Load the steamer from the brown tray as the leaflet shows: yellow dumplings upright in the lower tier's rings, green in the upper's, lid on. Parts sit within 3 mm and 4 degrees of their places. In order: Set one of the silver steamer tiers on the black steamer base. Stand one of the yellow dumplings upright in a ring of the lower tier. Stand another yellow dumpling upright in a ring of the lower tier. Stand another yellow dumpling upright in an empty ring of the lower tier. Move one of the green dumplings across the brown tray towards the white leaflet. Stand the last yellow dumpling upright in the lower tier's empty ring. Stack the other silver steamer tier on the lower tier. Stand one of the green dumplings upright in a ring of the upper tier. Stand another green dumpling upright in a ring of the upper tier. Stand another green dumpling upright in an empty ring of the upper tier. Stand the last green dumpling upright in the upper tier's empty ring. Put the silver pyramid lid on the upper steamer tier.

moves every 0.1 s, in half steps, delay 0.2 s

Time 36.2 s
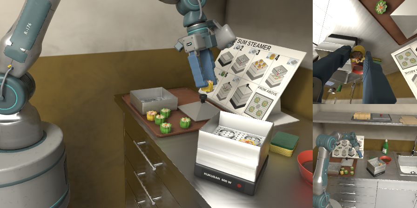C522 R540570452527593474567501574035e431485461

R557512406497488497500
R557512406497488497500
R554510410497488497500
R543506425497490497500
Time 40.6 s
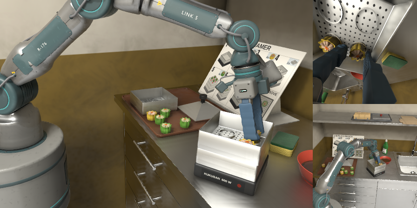C522 R563588415524596485553500585044e456506442

R479440527500504500500
R464458551500506500500
R448482571500510500500
R440500583500514502500
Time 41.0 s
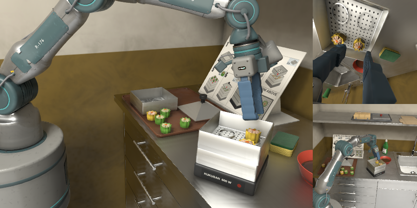C522 R560575421524596484555500583047e451500446

R438512589500514502500
R439514593500514502500
R439514595503514503500
R441514597503514503500
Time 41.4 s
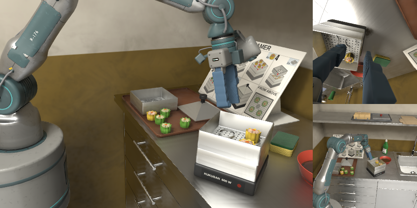C522 R549576436522596482563500578047e443493452

R444516598502514502500
R446516600502514502500
R449514601502514502500
R453514602503514503500
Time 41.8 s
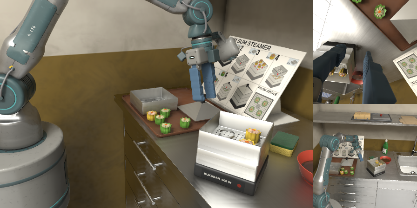C522 R536581459519596481571500570047e434487462

R455516602503514503500
R455516602502514502500
R457516604502514502500
R460514605502514502500
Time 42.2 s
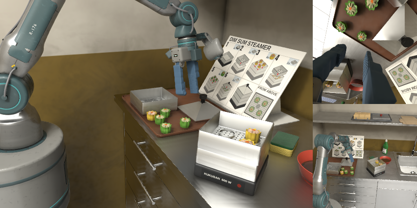C522 R527584478515597480578501563047e432487468

R462516605502514502500
R459516603502514502500
R459516603502514502500
R462516605504514501500
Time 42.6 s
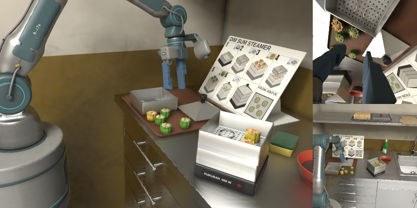C522 R519587500513597479584501554047e431488477

R462516605504514501500
R461516603502514502500
R461516601502514502500
R461516603504514501500
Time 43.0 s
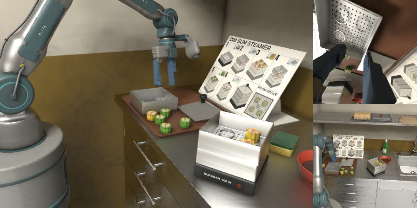C522 R511591522510597479589500545047e431491487

R461514603504514501500
R462514596502512502500
R470512578502510502500
R479508554502508502500
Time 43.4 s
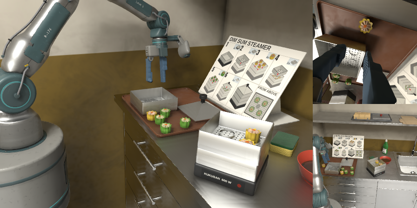C522 R502595547507597479594501534047e432498501

R490502527
hold
R498498498502500500500
R499498496
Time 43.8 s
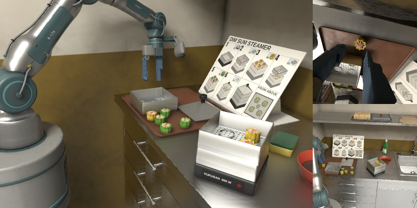C522 R499597555506598479595501531047e432500505

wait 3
R499496496
R501496494
hold
hold
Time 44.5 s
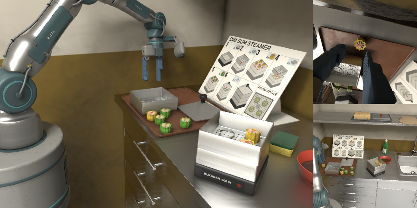C522 R499597555506598480595501531047e432500505

R499498496
hold
R499506496
R500524498
R502546500
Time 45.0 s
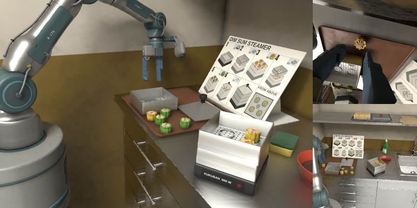C522 R499597554506598480595501531047e432500505

R502560500
R500556498
R499538496
R499518496
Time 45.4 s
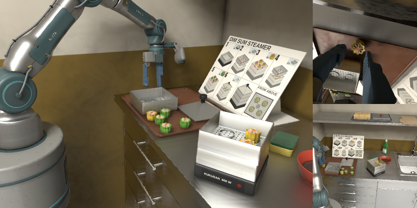C522 R500607554506598479595501531047e435504507

R499506496
hold
R498498498
R498498498500500500488
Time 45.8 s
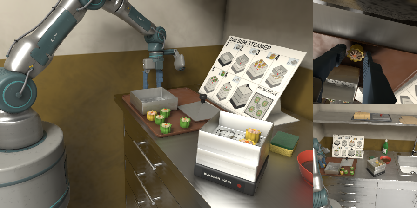C522 R500612554506598479595501531047e435505508

hold
R500496498
R500496498500500500497
hold
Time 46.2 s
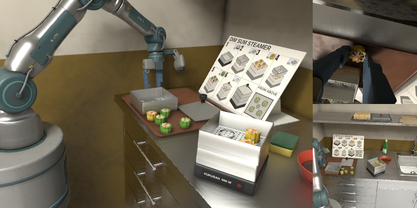C522 R499612554506598479595501531035e435505508

hold
R500490498
R500474498
R499460496
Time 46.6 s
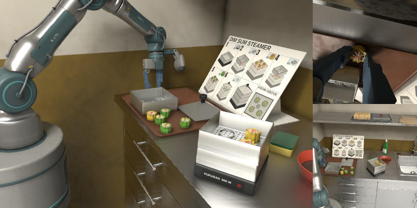C522 R499612554506598479595501531033e435505508

R499454496
R499462496
R500478498
hold
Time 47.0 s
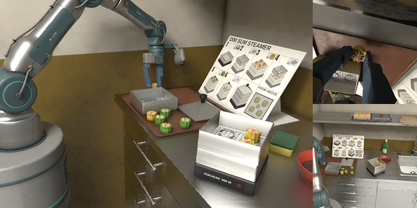C522 R500603554506598479595501531033e434502506

hold
hold
R498476492
R502454483500498500500
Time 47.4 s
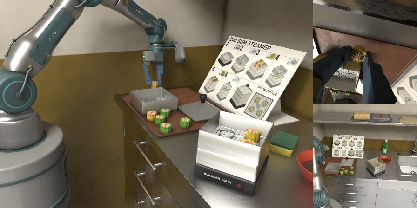C522 R500603554506598479595501531033e434502506

R508438463500496498500
R514436442500492498500
R519442420498490500500
R521452409498488500500
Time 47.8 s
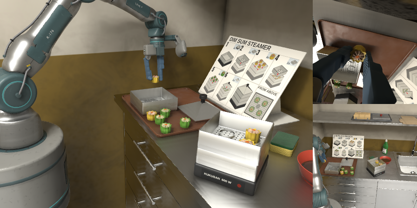C522 R502592548507598479594500534033e431497500

R525462400498486498500
R526464396498486498500
R526466394496486499500
R526468394496486499500
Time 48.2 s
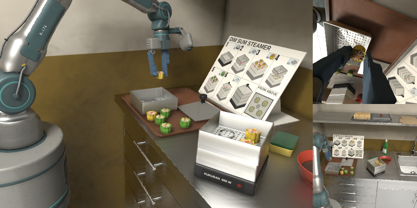C522 R507584528510597479590500543033e428490488

R526468394496486499500
R526466394498488498500
R526466396498488498500
R526466396495486497500
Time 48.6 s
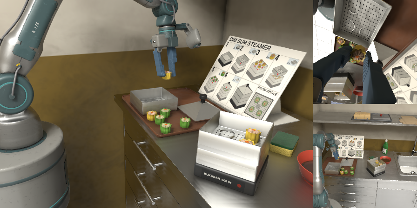C522 R512578508512597478586501551033e425486480

R526468396495486497500
R526468396495486497500
R526472394498486498500
R526476394498486498500
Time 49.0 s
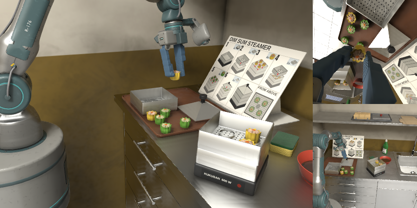C522 R519571483516596478580500560033e422482469

R526480394495486497500
R526484394495486497500
R528490394497486497500
R528496394497486497500
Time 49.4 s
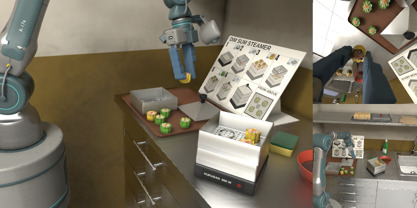C522 R525567461519596479573500569033e422481462

R526502394495486497500
R526508394495486497500
R526514394497486497500
R526518396497486497500
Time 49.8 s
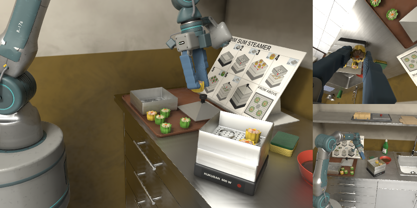C522 R531568441522595480566500575033e424482456

R525522398497486497500
R522524405497486497500
R518520422497490497500
R513514446498494498500
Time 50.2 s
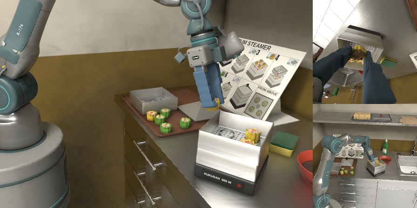C522 R538573416527595482556500583033e431486446

R504504472498496498500
hold
hold
R498496502
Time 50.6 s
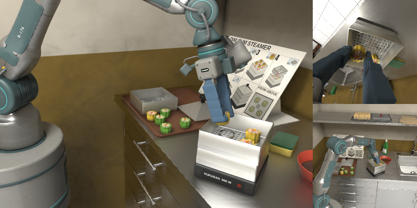C522 R540576409528594483553500585033e433488443

hold
hold
R497500503
R497512505
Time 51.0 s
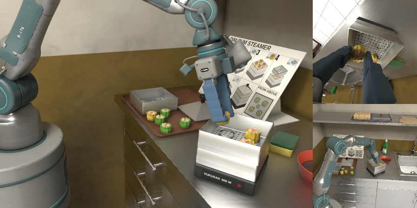C522 R540575409528594482553500585033e433488443

R497526507
R499542504
R498550502
R496546501
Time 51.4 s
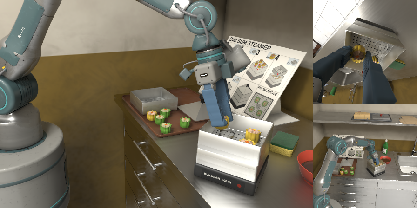C522 R540581410528594482553500585033e435489443

R496532501
R496518501
R496510501
R495504503
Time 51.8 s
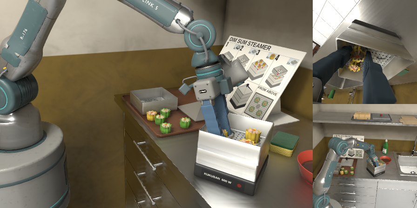C522 R540589410528594482553500585033e437490443

R493500504
R493500504504500507500
R496502501509500514500
R502502500510500516500
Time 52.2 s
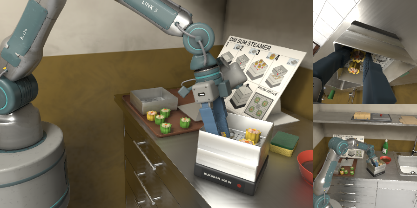C522 R539590410528594482553500585033e437490443

R502500502509500512505
R501498504506500507500
R498496502503500503508
R498498502
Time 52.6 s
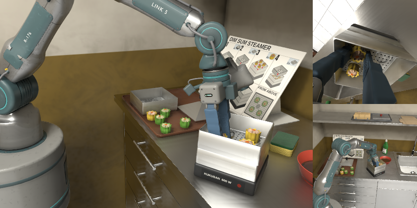C522 R540591410518598489553500585033e442494440

hold
hold
hold
hold
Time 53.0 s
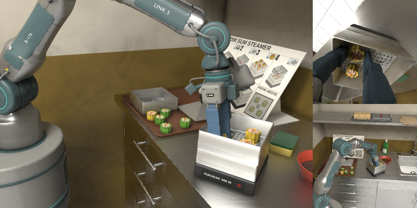C522 R540591410517598489553500585041e443495440

R497496503
R495496505
hold
hold
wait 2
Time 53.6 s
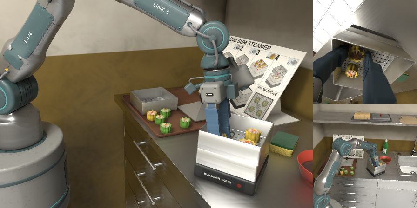C522 R540591411517598489553500585041e443494440

R496474501
R496452501
R497432503
R493428508500500500506
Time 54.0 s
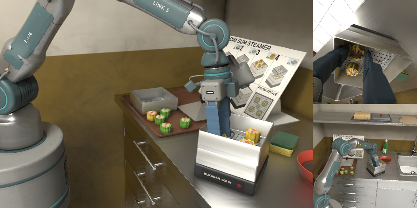C522 R540588411517598489553500585041e442494441

R486440528498500498500
R473462553
R460486578498502498500
R453504592499502496500
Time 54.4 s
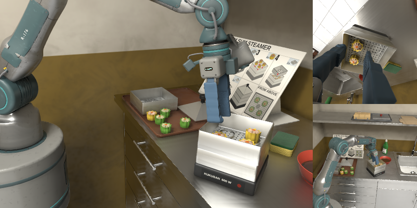C522 R537575416518598488553501585047e436489444

R450518599
R450522599500500498500
R452526599500500498500
R452528599500500498500
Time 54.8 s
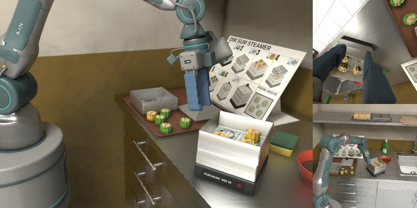C522 R529577434519597487554500584047e428484451

R450530597500502498500
R450532597500502498500
R452532597499500496500
R451536595
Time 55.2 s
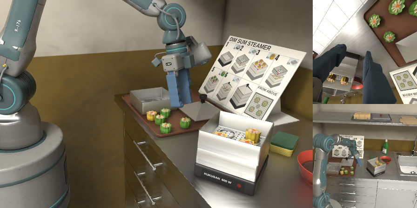C522 R517585457521597485555501583047e419480459

R453536594500500498500
R456536589
R463530574500500498500
R472522551
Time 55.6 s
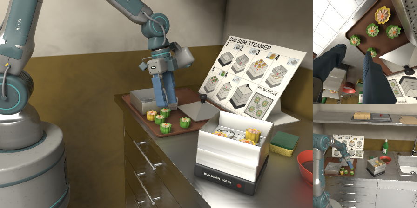C522 R509592474523596484555501583047e416479464

R483510526
hold
hold
hold
